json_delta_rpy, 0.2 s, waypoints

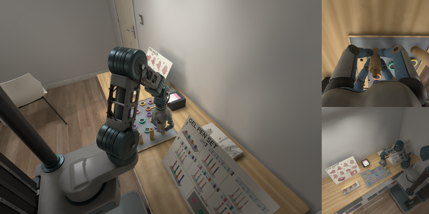R 483 187 64, 0 1 -100, -70 72 0, 22, tips 0 -21 156, 21 0 156, 0 20 156, -20 0 155. Base. Camera 218 -404 757, 31 71 -64, 89 -44 -5

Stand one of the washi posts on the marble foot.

{"arm": {"position": {"x": 13.4, "y": -2.4, "z": 38.3}, "grip": 0.05, "thumb": {"thumb_x": 0.0, "thumb_y": 10.3, "thumb_z": -4.1}, "index": {"index_x": -17.9, "index_y": 0.0, "index_z": -8.6}, "middle": {"middle_x": 0.0, "middle_y": -15.6, "middle_z": -7.5}, "ring": {"ring_x": 16.0, "ring_y": 0.0, "ring_z": -7.6}}}
